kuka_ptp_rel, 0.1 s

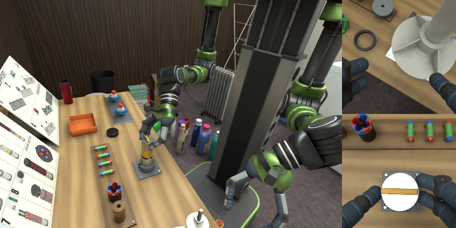R joints -18 -9 115 24 -64 105, 505 -78 134, 49 -11 -87, -19 -98 1, 38, tips 0 -27 145, 12 27 146, -12 27 147. L joints 22 -7 118 46 -90 74, 511 290 170, 52 8 -85, 16 -99 0, 69, tips 0 44 146, 12 -43 147, -12 -43 147. Torso joints 666. Base. Camera 826 335 573, -61 -60 -52, -74 67 8

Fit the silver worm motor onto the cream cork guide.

R: GRIP(49.3)
R: SET_thumb({thumb_x 0.0, thumb_y -4.8, thumb_z 0.0})
R: SET_index({index_x 0.0, index_y 3.7, index_z 0.0})
R: SET_middle({middle_x 0.0, middle_y 3.7, middle_z 0.0})
L: GRIP(70.0)
